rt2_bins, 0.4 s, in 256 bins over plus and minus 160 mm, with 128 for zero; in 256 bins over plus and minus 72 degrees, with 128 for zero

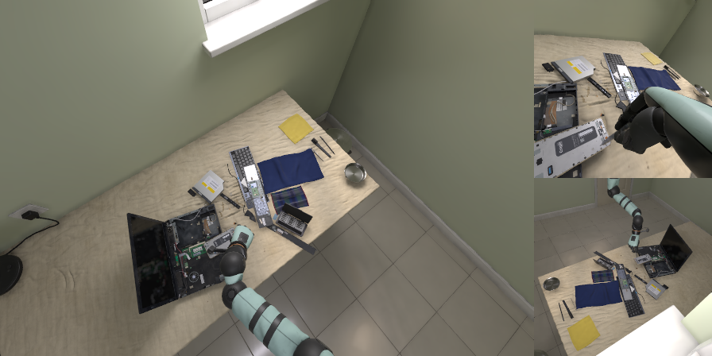R 402 7 881, 11 22 -97, 54 -83 -12, 0, tips 15 39 124, 21 54 125, 5 51 124, -12 43 55, -28 40 51. Base. Camera 246 -34 1777, 30 -22 -93, -59 -81 0

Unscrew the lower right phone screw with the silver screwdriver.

0 128 128 126 128 133 109 255 128 128 128 128 128 128 128 128 128 128 128 128 128 128 128 128 128 128
